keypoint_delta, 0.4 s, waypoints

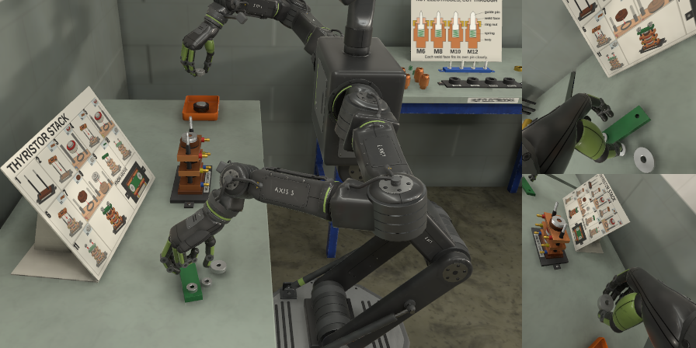R -174 529 1492, -5 100 5, -79 -1 -61, 25, tips 16 26 124, 22 67 126, 4 65 125, -12 59 122, -27 61 110. L -130 706 823, 1 100 0, 98 -1 22, 46, tips 15 -16 124, 23 -77 125, 6 -77 125, -10 -40 66, -22 -39 60. Base. Camera 755, 1 51 86, 100 -2 0

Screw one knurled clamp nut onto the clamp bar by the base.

R499500500489500491513500509t503528490i498478492m500491496r500501500l499501500 L493533507495501498504501500t500500500i500500500m500500500r500500500l500500500 B500500500
